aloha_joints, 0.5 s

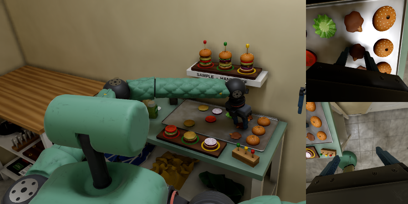R joints 144 87 -118 115 -77 112 -136, 548 -596 236, 0 0 -100, -26 -97 0, 110. L joints 97 -4 -98 76 -88 73 -142, 771 -353 26, 15 -14 -98, -68 -74 0, 46. Torso joints 533. Camera -365 -278 817, 83 24 -49, 21 -97 -12
[1.700, -0.074, -1.709, 1.329, -1.543, 1.283, -2.473, 0.42, 2.511, 1.526, -2.068, 2.003, -1.348, 1.948, -2.375, 1.00, 0.533]

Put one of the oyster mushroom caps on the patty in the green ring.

[1.782, 0.096, -1.718, 1.605, -1.535, 1.303, -2.223, 0.39, 2.511, 1.526, -2.067, 2.002, -1.347, 1.948, -2.376, 1.00, 0.533]
